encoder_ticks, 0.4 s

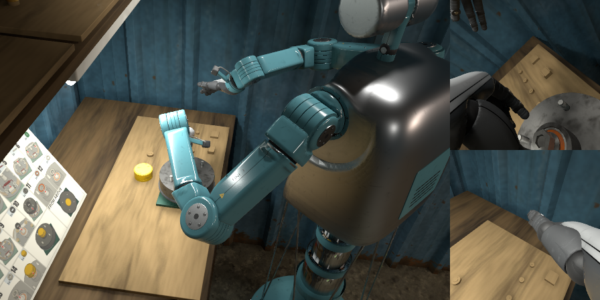R joints 77 -5 -87 84 35 -85 136, 493 144 214, 16 53 -83, 81 -55 -19, 28, tips 55 104 74, 26 141 101, 4 154 102. L joints 10 47 -8 116 63 -73 -21, 409 279 134, 0 0 -100, -70 72 0, 33, tips 15 -12 125, 15 -77 125, 6 -43 74. Torso joints 406. Base. Camera -364 869 962, 56 -54 -63, -65 -75 7
2928,1997,1062,3002,2451,1078,3593,28,55,104,74,26,141,101,4,154,102,2157,2582,1961,3369,2769,1218,1812,33,15,-12,125,15,-77,125,6,-43,74,406,0,0,2048

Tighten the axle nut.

2927,1998,1062,3004,2451,1078,3594,28,56,104,74,26,144,97,4,154,102,2202,2549,1925,3352,2718,1211,1860,26,16,-19,124,15,-78,125,6,-43,74,406,0,0,2048
